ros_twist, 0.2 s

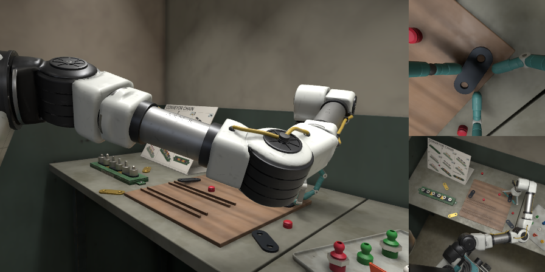R 68 -749 -1, 7 6 -100, -88 -47 -9, 48, tips 0 -30 167, 26 15 167, -26 15 167. Base. Camera -530 -242 285, 92 -37 -13, -37 -93 2

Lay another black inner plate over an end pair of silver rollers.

twist: {linear: {x: -0.001, y: 0.002, z: -0.015}, angular: {x: 0.00, y: 0.00, z: 0.00}}
gripper: {position: 0.047}
thumb: {thumb_x: 0.000, thumb_y: 0.000, thumb_z: 0.000}
index: {index_x: 0.000, index_y: 0.000, index_z: 0.000}
middle: {middle_x: 0.000, middle_y: 0.000, middle_z: 0.000}
cmd_vel: {linear: {x: 0.000, y: 0.000}, angular: {z: 0.00}}
